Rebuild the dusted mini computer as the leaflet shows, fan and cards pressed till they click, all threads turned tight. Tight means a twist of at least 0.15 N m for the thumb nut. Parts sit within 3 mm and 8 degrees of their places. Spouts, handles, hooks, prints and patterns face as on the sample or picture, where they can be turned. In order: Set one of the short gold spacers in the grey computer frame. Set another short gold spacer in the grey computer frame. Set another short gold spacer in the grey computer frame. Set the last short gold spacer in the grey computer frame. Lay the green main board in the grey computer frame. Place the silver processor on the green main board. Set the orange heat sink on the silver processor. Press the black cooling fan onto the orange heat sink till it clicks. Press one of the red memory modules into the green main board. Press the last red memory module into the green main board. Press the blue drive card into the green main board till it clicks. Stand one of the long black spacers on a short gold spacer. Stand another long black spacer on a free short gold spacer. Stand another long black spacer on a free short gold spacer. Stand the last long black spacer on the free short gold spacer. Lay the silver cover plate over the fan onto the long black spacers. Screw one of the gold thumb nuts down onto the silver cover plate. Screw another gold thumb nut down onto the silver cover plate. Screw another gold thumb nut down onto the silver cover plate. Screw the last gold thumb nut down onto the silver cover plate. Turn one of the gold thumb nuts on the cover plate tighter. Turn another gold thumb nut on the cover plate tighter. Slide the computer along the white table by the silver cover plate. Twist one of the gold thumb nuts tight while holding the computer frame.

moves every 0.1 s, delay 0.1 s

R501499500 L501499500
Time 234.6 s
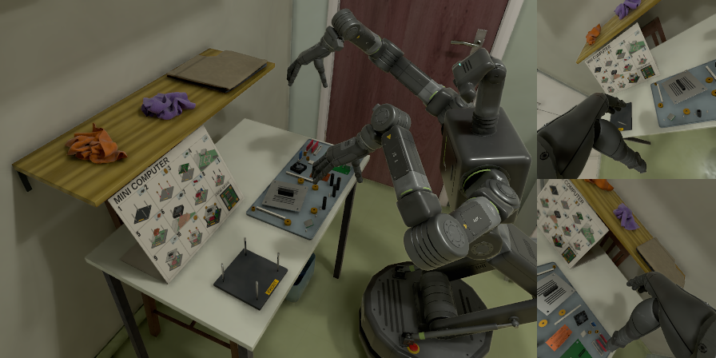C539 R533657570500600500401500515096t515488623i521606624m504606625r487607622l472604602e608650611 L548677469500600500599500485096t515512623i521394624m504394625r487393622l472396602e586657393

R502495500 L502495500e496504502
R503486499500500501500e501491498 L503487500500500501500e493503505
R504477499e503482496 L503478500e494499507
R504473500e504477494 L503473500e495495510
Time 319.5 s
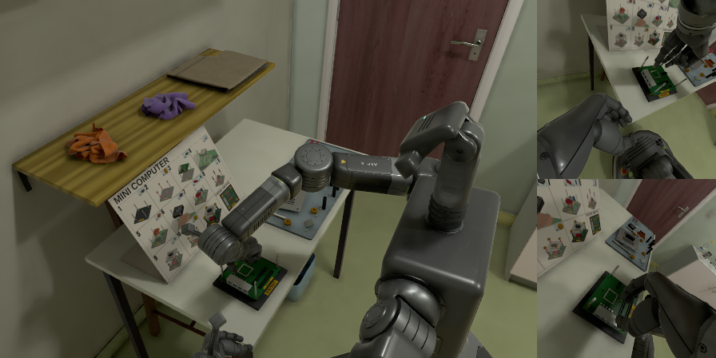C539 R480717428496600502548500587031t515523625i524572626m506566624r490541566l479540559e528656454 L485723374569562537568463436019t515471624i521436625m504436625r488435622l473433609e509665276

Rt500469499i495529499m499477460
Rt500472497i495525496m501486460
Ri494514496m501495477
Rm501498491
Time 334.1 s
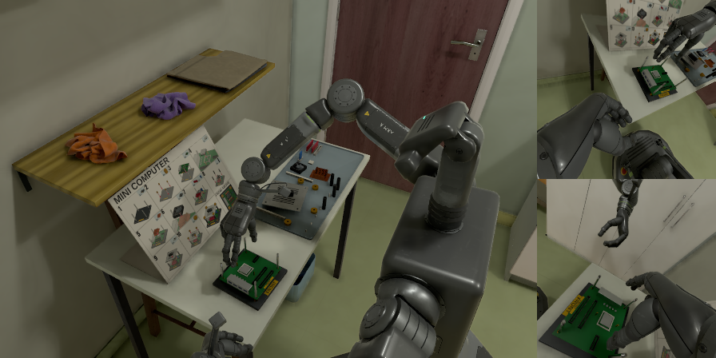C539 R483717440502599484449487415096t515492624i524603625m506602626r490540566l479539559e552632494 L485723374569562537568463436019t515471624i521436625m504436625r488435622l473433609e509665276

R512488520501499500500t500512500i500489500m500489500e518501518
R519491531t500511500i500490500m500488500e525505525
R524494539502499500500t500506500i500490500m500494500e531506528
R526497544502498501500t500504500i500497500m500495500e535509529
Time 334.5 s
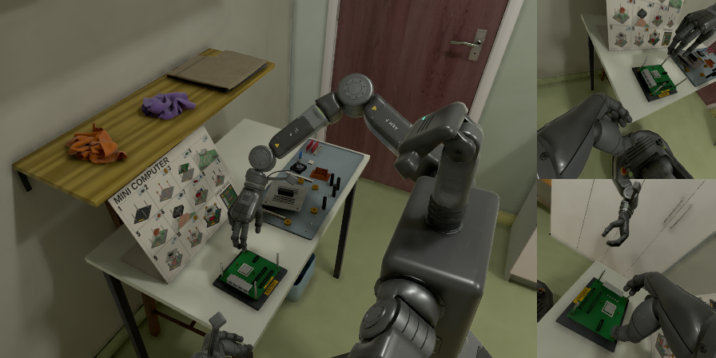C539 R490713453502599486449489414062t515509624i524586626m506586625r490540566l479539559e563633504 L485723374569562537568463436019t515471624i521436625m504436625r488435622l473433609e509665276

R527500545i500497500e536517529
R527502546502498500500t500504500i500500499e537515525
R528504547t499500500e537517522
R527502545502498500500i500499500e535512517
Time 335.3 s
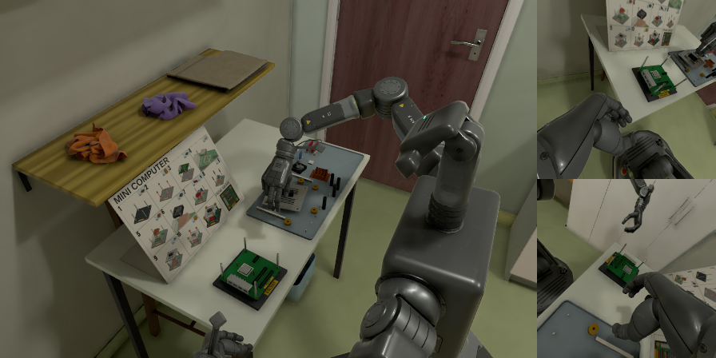C539 R511716490501600491454492412058t515511624i524583625m506584625r490540566l479539559e590644520 L485723374569562537568463436019t515471624i521436625m504436625r488435622l473433609e509664276

R527504546502498500500
R527505545502498500500
R527505545502498500500
R527505546502498500500e515513503
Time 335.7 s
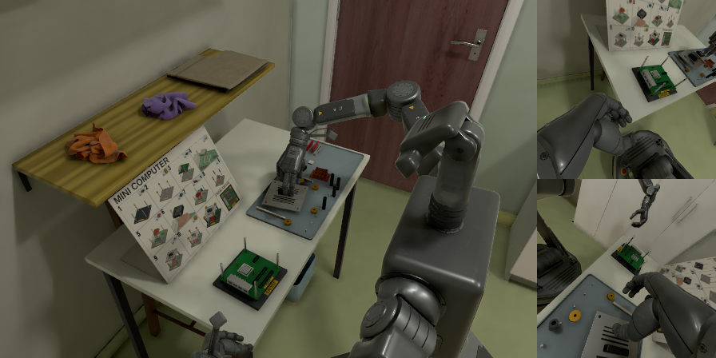C539 R524719512501600493456494410058t515511624i524583625m506584625r490540566l479539559e603649523 L485723374569562537568463436019t515471624i521436625m504436625r488435622l473433609e509665276

R526505545502499500500e513511502
R526505544502499500500
R525505542503498500500
R525508542
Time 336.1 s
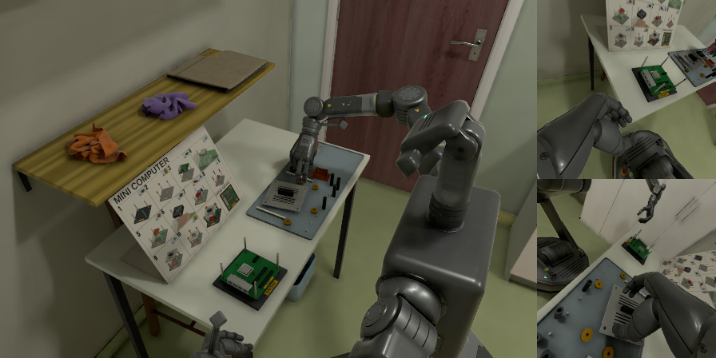C539 R536721531500600496458497409058t515511624i524583625m506584625r490540566l479539559e607653523 L485723374569563537568463436019t515471624i521436625m504436625r488435622l473433609e509664276

R524508542502499500500
R523510540502498500500
R521512537502498500500
R519514532502499500500
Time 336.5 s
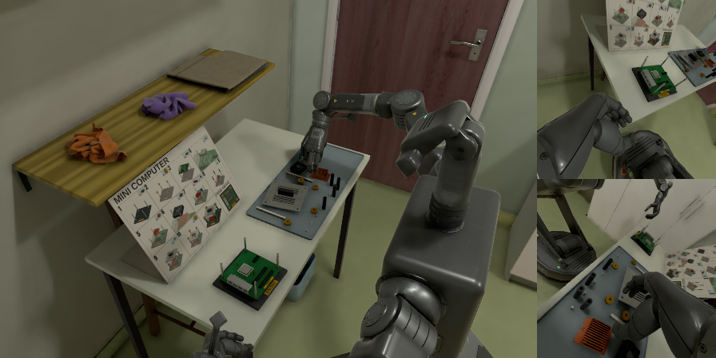C539 R544725547500600498460498408058t515511624i524583625m506584625r490540566l479539559e606656524 L485723374569563537568463436019t515471624i521436625m504436625r488435622l473433609e509664276

R513516521
R507517511
R502513504
R500508501
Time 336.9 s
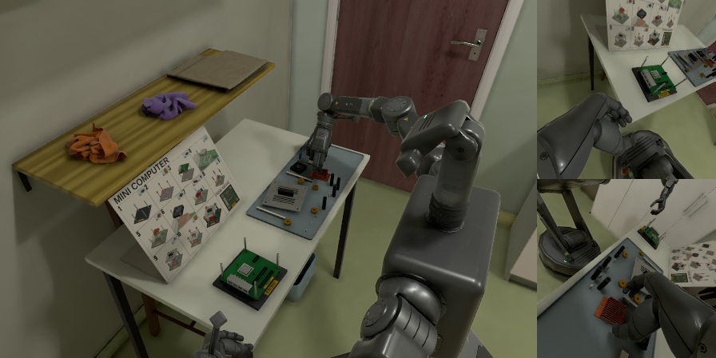C539 R549733556500600499460499408058t515511624i524583625m506584625r490540566l479539559e600662523 L485723374569563537568463436019t515471624i521436625m504436625r488435622l473433609e509664276

R499504500
R500501499
hold
hold
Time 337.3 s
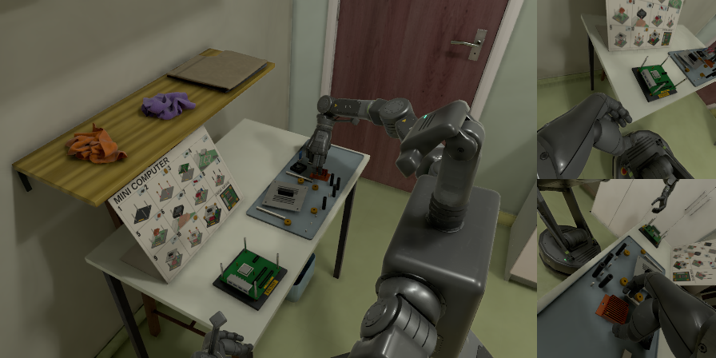C539 R549734555500600500460500408058t515511624i524583625m506584625r490540566l479539559e599663523 L485723374569563537568463436019t515471624i521436625m504436625r488435622l473433609e509664276

hold
hold
hold
R500498499
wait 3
R501505500501499500500
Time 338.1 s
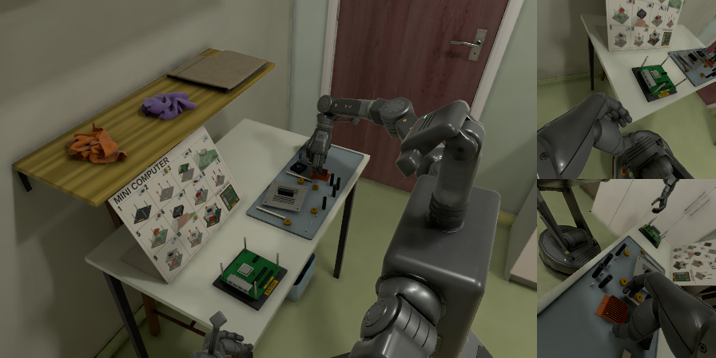C539 R549734555500600500460500408058t515511624i524583625m506584625r490540566l479539559e600663523 L485723374569563537568463436019t515471624i521436625m504436625r488435622l473433609e509664276

R501512500501498500500
R501514500
R500512500
R500507499
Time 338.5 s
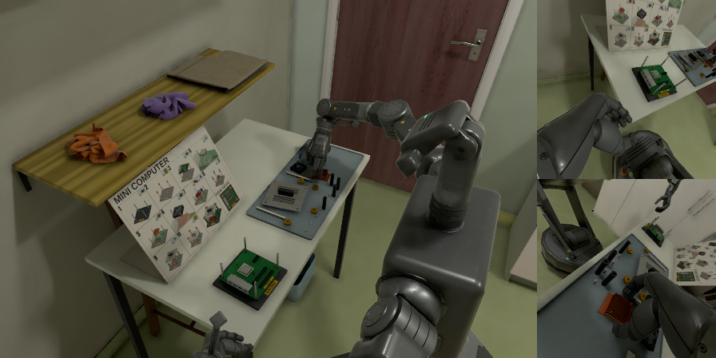C539 R549739556500600500462500408058t515511624i524583625m506584625r490540566l479539559e598666523 L485723374569563537568463436019t515471624i521436625m504436625r488435622l473433609e509664276

hold
hold
Rt500503500i500497500m500497500
Rt500505500i500495500m500495500
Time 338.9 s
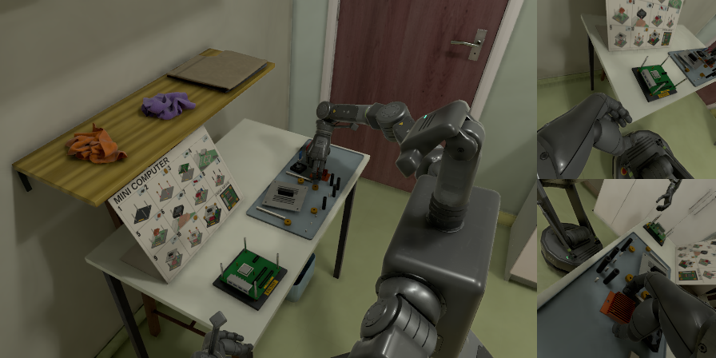C539 R549740555500600501462500408058t515511624i524583625m506584625r490540566l479539559e598666523 L485723374569563537568463436019t515471624i521436625m504436625r488435622l473433609e509664276

Ri500495500m500495500
Rt500504500i500495500m500495500
Rt500504500i500495500m500495500
Rt500504500i500495500m500495500
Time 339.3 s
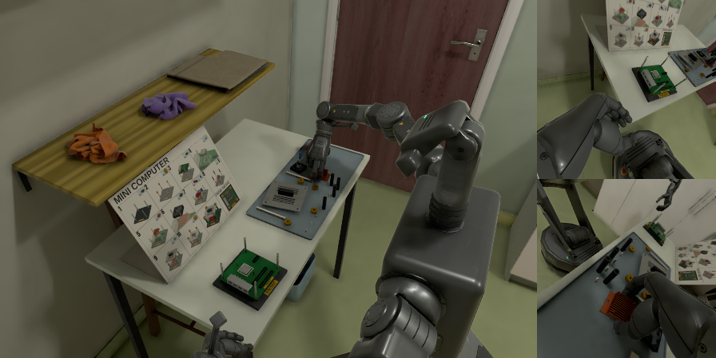C539 R549740555500600501462500408046t515516624i524577626m506577625r490540566l479539559e598666523 L485723374569563537568463436019t515471624i521436625m504436625r488435622l473433609e509664276

Rt500499500i500499500m500495500
Rt500505499i500498499m500498499
Rt501511498i500496499m500497498r500500497l500500498
Rt501516497i499493499m500495498
R500498500r500500497l500500497
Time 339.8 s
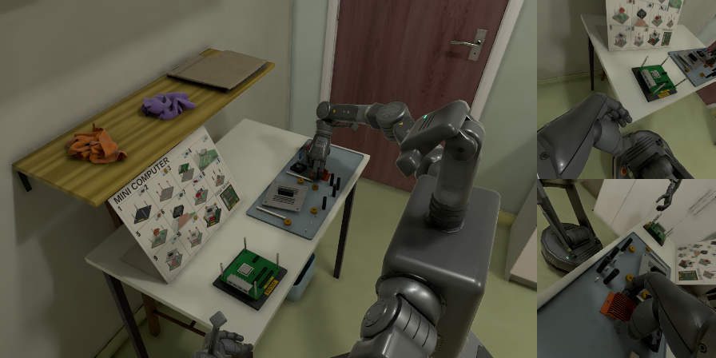C539 R549740555500600501462501408043t515517624i524575625m506575625r490540564l479539558e598666523 L485723374569563537568463436019t515471624i521436625m504436625r488435622l473433609e509664276

R500491500i499492499m500493499r500500497
R500484499r500500497l501501498
R501482499r500500497l501501498
R501484499
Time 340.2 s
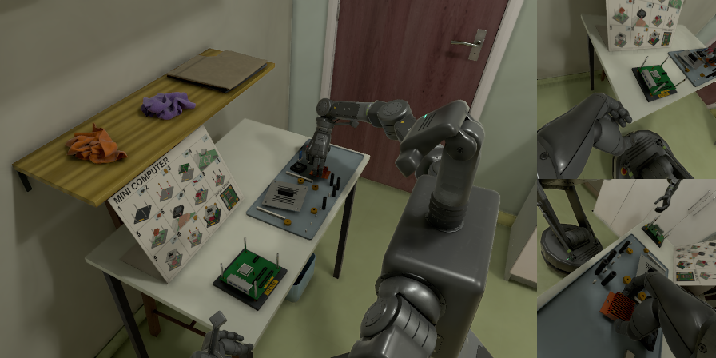C539 R549736555500600501462500408042t515518624i524575625m506575626r490540561l479540555e599664523 L485723374569563537568463436019t515471624i521436625m504436625r488435622l473433609e509664276

R500489500r500501497l500500498
hold
Rl500500498
hold
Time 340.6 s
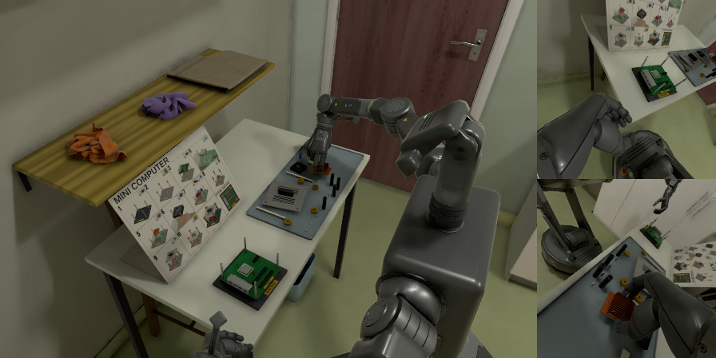C539 R549733556500600501462501408042t515518624i524575625m506575626r491541558l479540553e600662523 L485723374569563537568463436019t515471624i521436625m504436625r488435622l473433609e509664276

R501497499r499501499l500501498
R501489499
R500480498e505488501
R497474494r500501499e508485501
R494471488e512483500
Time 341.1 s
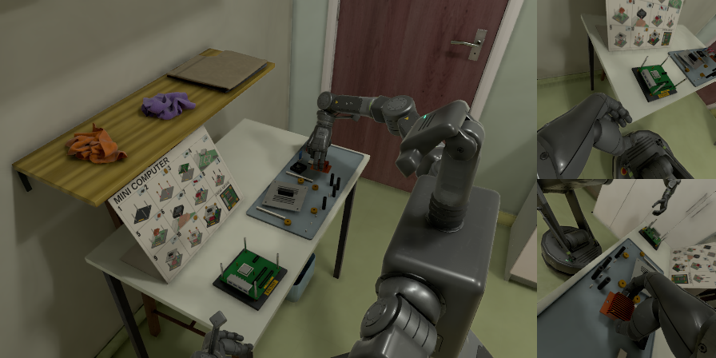C539 R549729555500600501462500408042t515518624i524575625m506575626r490542557l478541551e601660523 L485723374569563537568463436019t515471624i521436625m504436625r488435622l473433609e509665276

R486473475500501500500e515483500
R479477463500502500500
R475483455500502500500
R474485452500503500500
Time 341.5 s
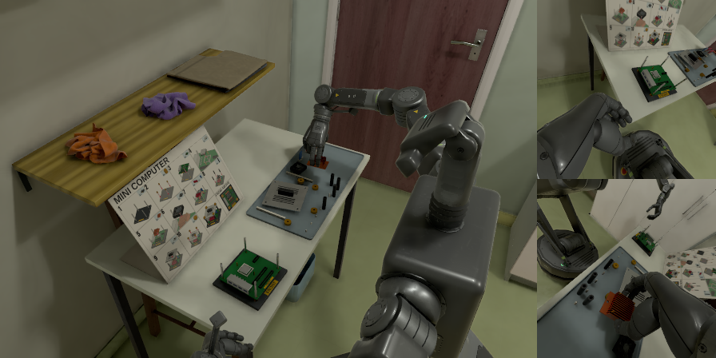C539 R543719545500600501461501408042t515518624i524575625m506575626r490542556l478541551e607653523 L485723374569563537568463436019t515471624i521436625m504436625r488435622l473433609e509665276

R473488450
R472491450500502500500
R472492450500503500500e491490499 Le500500500
R472493451500503501500e488489498
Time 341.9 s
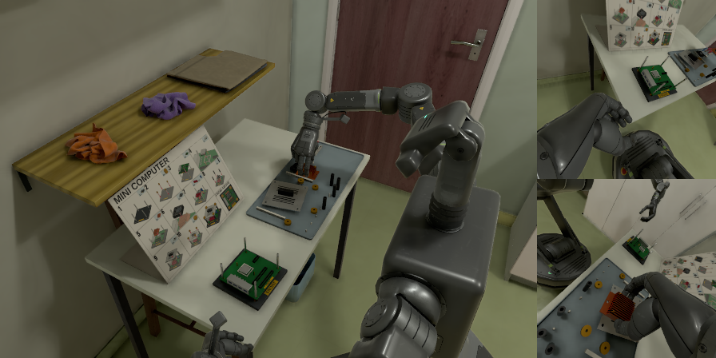C539 R530714522501600501457502410042t515518624i524575625m506575626r490542556l478541551e608649523 L485723374569563537568463436019t515471624i521436625m504436625r488435622l473433609e509665276

R472494451500502501500e483491498
R473495451500502500500e479491497
R473494451500503500500e477490496
R472494451e472489494
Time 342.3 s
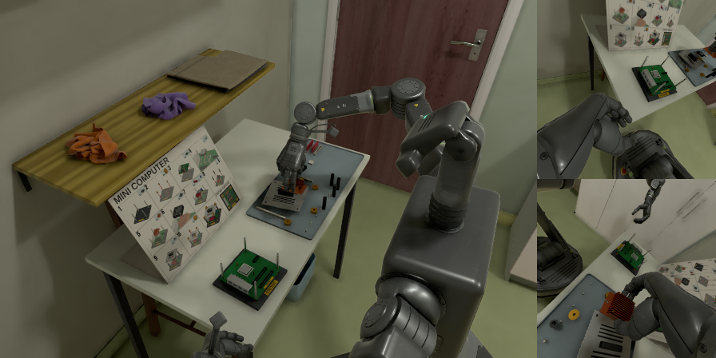C539 R518712501501600502454502411042t515518624i524575625m506575626r490542556l478541551e599644522 L485723374569562537568463436019t515471624i521436625m504436625r488435622l473433609e509665276

R473494451500502501500
R473495451500503501500
R473495452
R473496452500502500500
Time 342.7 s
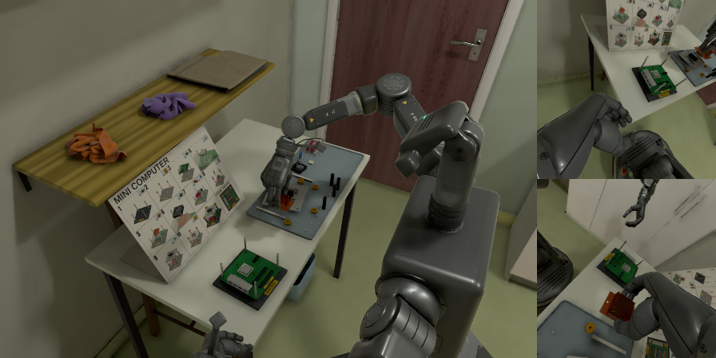C539 R508710482501600502451503413042t515518624i524575625m506575626r490542556l478541551e589641519 L485723374569562537568463436019t515471624i521436625m504436625r488435622l473433609e509665276

R474497453500503500500
R475498454
R475501454500502501500
R476504455500502501500
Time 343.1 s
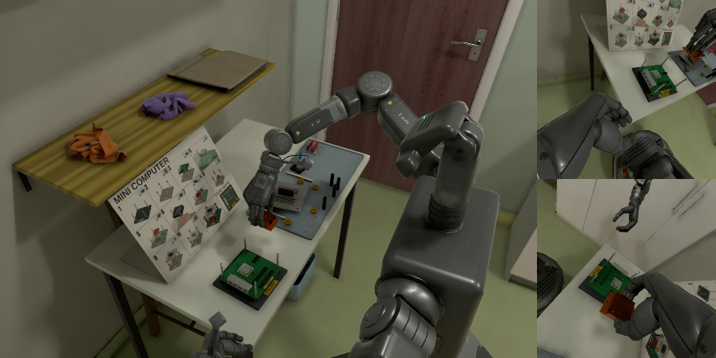C539 R496710462502600503448503415042t515518624i524575625m506575626r490542556l478541551e573636511 L485723374569562537568463436019t515471624i521436625m504436625r488435622l473433609e509665276

R477509459500503501500
R479514462
R486522474500501500500m499492498r500501500
R492528484
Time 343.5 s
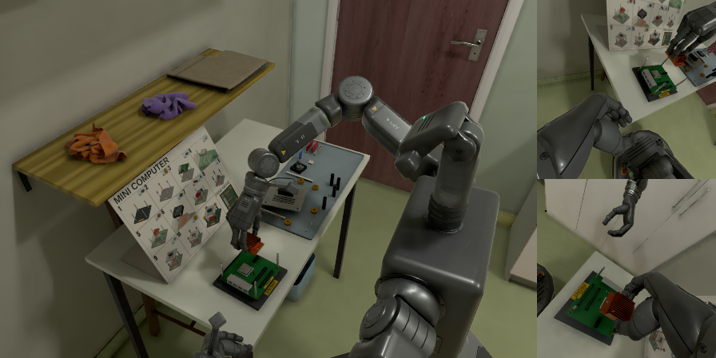C539 R485714443501600503445503416042t515518624i524575625m506575626r490542556l478541551e557635500 L485723374569562537568463436019t515471624i521436625m504436625r488435622l473433609e509665276

R497528495
R501525500
R502518501
R502510500
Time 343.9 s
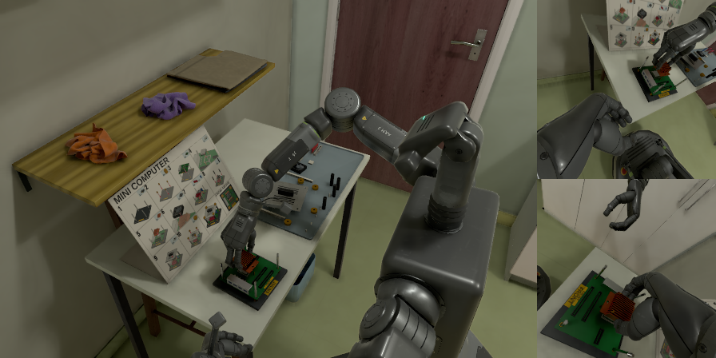C539 R483726439502600503445503417042t515518624i523575625m506574626r490543556l478541551e551641497 L485723374569562537568463436019t515471624i521436625m504436625r488435622l473433609e509665276

R501503500
hold
hold
hold
hold
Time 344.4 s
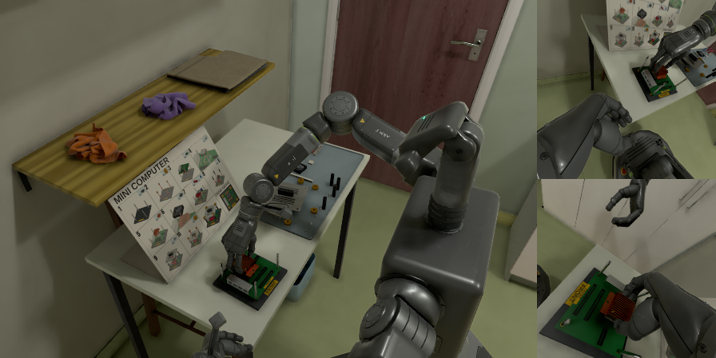C539 R483729439501600503445503416042t515518624i523575625m506574626r490543556l478541551e550643497 L485723374569562537568463436019t515471624i521436625m504436625r488435622l473433609e509665276

hold
R502498501
hold
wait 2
R501500502498499501500
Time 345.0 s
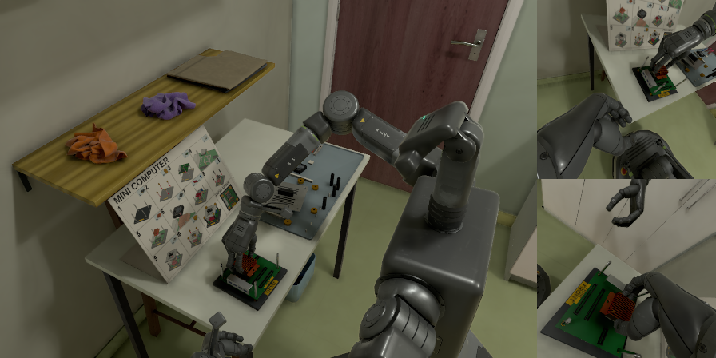C539 R483729439501600503445503416042t515518624i523575625m506574626r490543556l478541551e551643497 L485723374569562537568463436019t515471624i521436625m504436625r488435622l473433609e509665276

R502502503497498502500t500514498
R502503503497499501500
R502502501
R501503500
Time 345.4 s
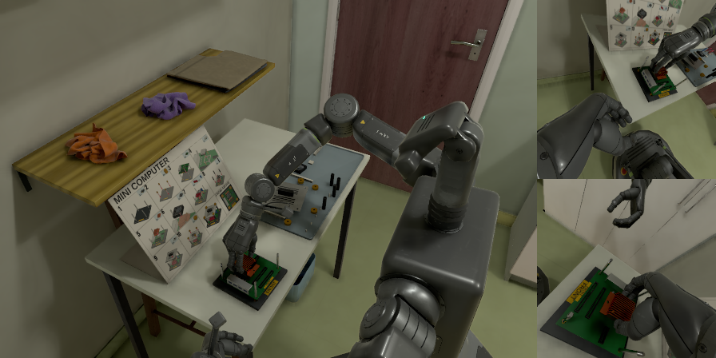C539 R483730440500600499446499416042t515518624i523574625m506574626r490543556l478541551e552646499 L485723374569562537568463436019t515471624i521436625m504436625r488435622l473433609e509665276

R501503500
R501502500
hold
hold
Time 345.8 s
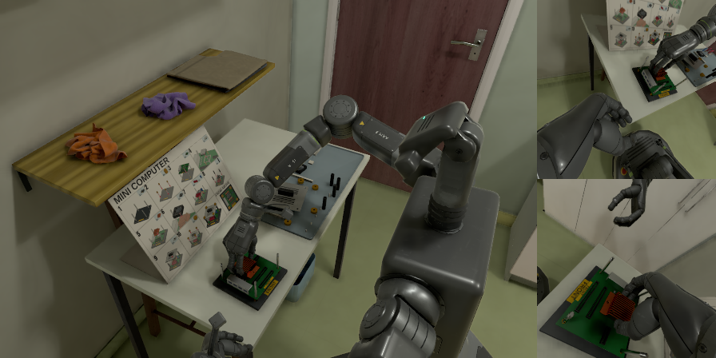C539 R483732440500600499446500416042t515518624i523574625m506574626r490543556l478541551e552648499 L485723374569562537568463436019t515471624i521436625m504436625r488435622l473433609e509665276

hold
R501499501
R501501500t500511498i500495499m500495498
R502501500500499500500t500504500i500498500m500498500
Rt500499500i500501500m500501500
R501499501t500499500i500501500m500501500
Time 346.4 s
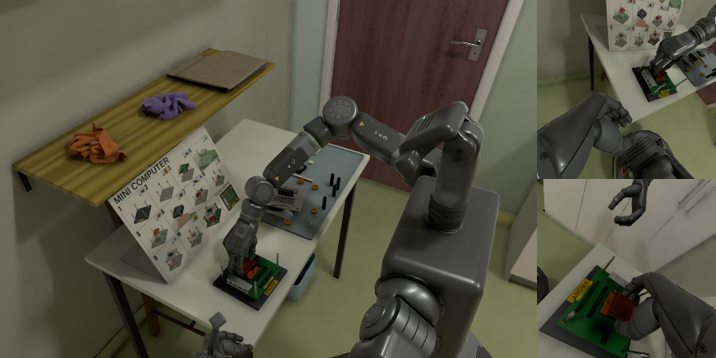C539 R483733440500600499447500415042t515517624i524575625m506575625r490543556l478541551e551648499 L485723374569562537568463436019t515471624i521436625m504436625r488435622l473433609e509665276

Rt500498500i500502500m500502500
Rt500498500i500502500m500502500
Rt500495500i500506500m500506500r500499501l500499501
Rt500496500i500505500r500500503l501498503
Rr500499504l500498505
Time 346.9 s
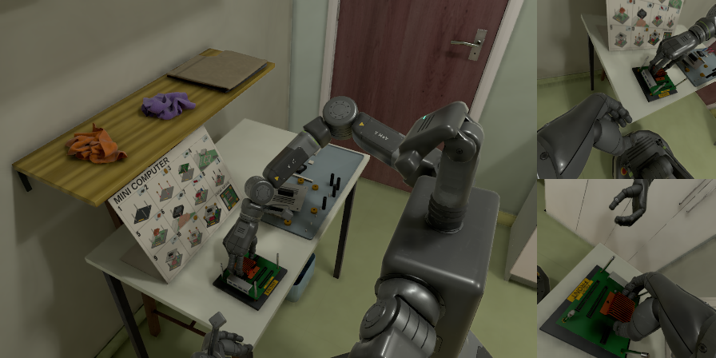C539 R483733440500600499447500415052t515513624i524580626m506580626r490543557l478541551e551648499 L485723374569562537568463436019t515471624i521436625m504436625r488435622l473433609e509665276

hold
Rr500497504
Rt501500500r500498504l500501503
Rr500499505
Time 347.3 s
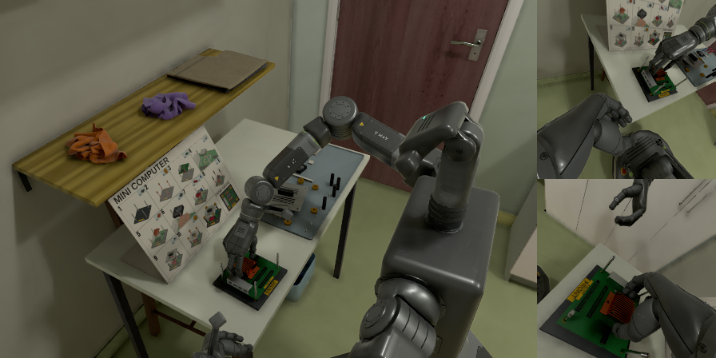C539 R483733440500600499447500415056t515511624i524582625m506582626r490540562l478539556e551648499 L485723374569562537568463436019t515471624i521436625m504436625r488435622l473433609e509665276

Rr500500502l501500502
Rr500500502
R501498500l500500501
R501491500l500500501
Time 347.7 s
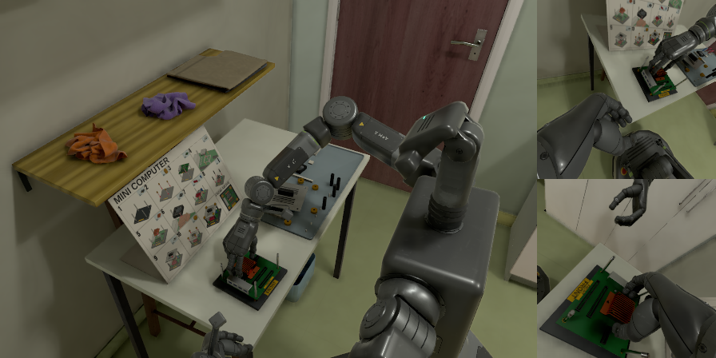C539 R483733440500600499447500415056t515511624i524582625m506582626r490540566l479539559e551648499 L485723374569562537568463436019t515471624i521436625m504436625r488435622l473433609e509665276

R501481500
R501470501
R502462501
R502459500
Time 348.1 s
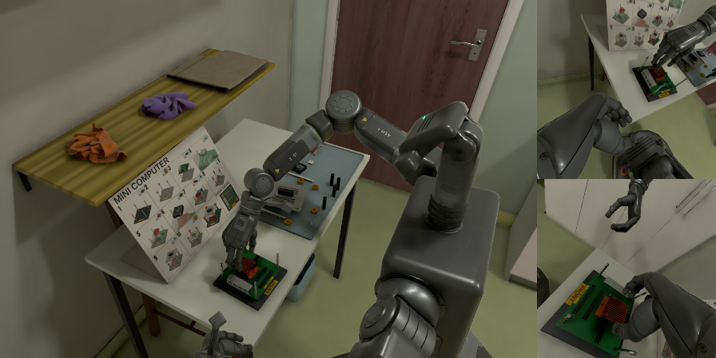C539 R483724440500600499447500415056t515511624i524582625m506582626r490540566l479539559e553644499 L485723374569562537568463436019t515471624i521436625m504436625r488435622l473433609e509665276

R501462500
R501472500
R501480500
R501489500
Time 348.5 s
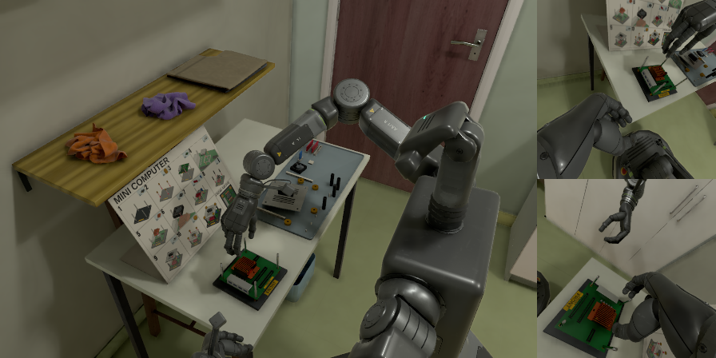C539 R483710440500600500447500415056t515511624i524582625m506582626r490540566l479539559e556636499 L485723374569562537568463436019t515471624i521436625m504436625r488435622l473433609e509665276

hold
hold
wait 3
R502500501
hold
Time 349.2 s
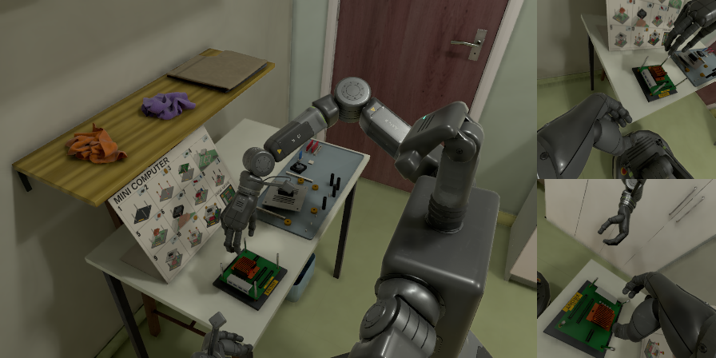C539 R483708440500600499447500415056t515511624i524582625m506582626r490540566l479539559e556634499 L485723374569562537568463436019t515471624i521436625m504436625r488435622l473433609e509665276

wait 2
R500498500500500501500
R499496498498501502500
R497492496494502504500e503503504
R494488494489503506500e507505508
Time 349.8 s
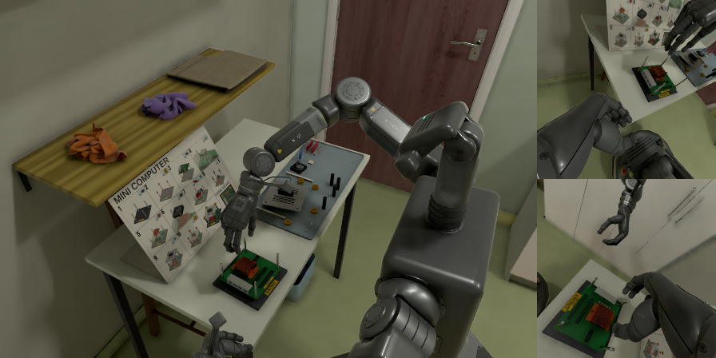C539 R483708439498600497446497416056t515511624i524582625m506582626r490540566l479539559e557635500 L485723374569562537568463436019t515471624i521436625m504436625r488435622l473433609e509665276

R491482494485505509500e510507511
R487475496482509512500e514510515
R483468502480513515500e517513517
R480464512479516516500e520515519
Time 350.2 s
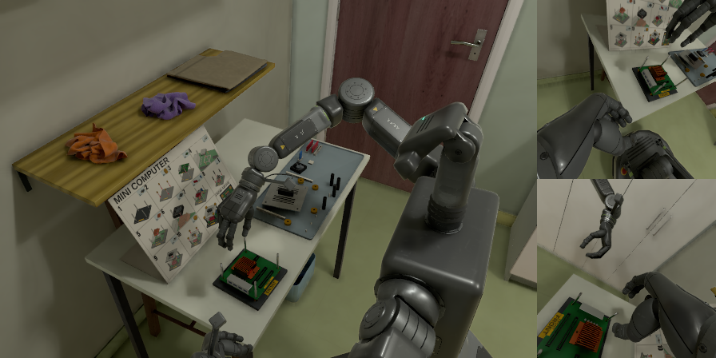C539 R478701436485597479442474423056t515511624i524582625m506582626r490540566l479539559e561638504 L485723374569562537568463436019t515471624i521436625m504436625r488435622l473433609e509665276

R478464524479521516500e523518520
R478464539481526516500e526518520
R482469555483531513500
R489477569486535509500e531520518
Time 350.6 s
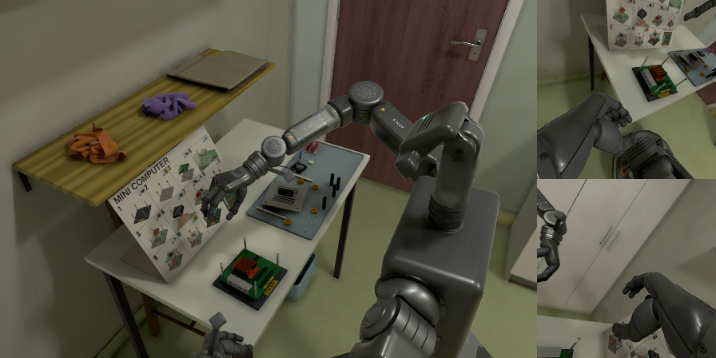C539 R466683449450578462432438461056t515511624i524582625m506582626r490540566l479539559e574646515 L485723374569562537568463436019t515471624i521436625m504436625r488435622l473433609e509665276

R498488579489537504500e535519517
R510501585492538498500e537518515
R523514586494537491500e536519512
R535525580496534485500e537517510
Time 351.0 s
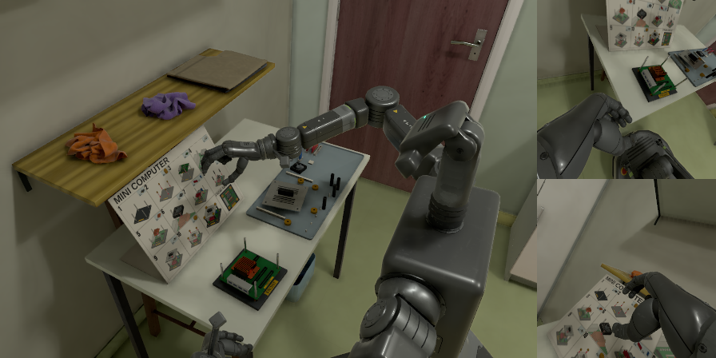C539 R465679479433571481427432505056t515511624i524582625m506582626r490540566l479539559e586652520 L485723374569562537568463436019t515471624i521436625m504436625r488435622l473433609e509665276

R546532570497530481500e536513507
R555537558497526477500e536511505
R560537545496521475500e534509503
R561535533496516475500e530507501
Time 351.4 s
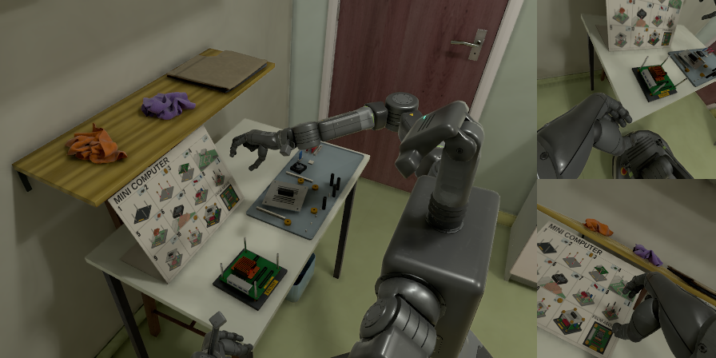C539 R487695513455589505422459547056t515511624i524582625m506582626r490540566l479539559e606659524 L485723374569562537568463436019t515471624i521436625m504436625r488435622l473433609e509665276

R558530522496512476500e526505500
R553524513496509478500e521504499
R545518507496506481500e517504499
R534512504496503486500
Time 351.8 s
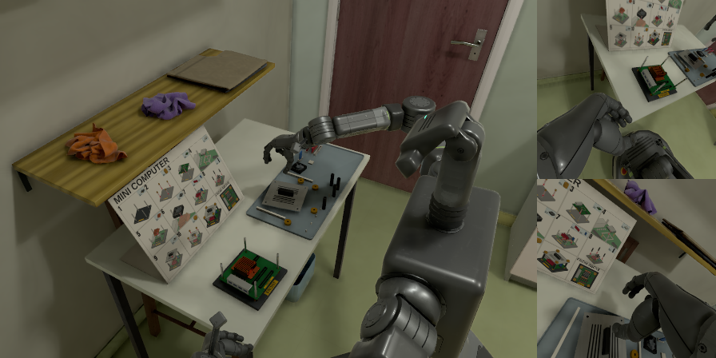C539 R510707521484599504422485561056t515511624i524582625m506582626r490540566l479539559e614661523 L485723374569562537568463436019t515471624i521436625m504436625r488435622l473433609e509665276

R523508501497502490500
R512503500
hold
hold
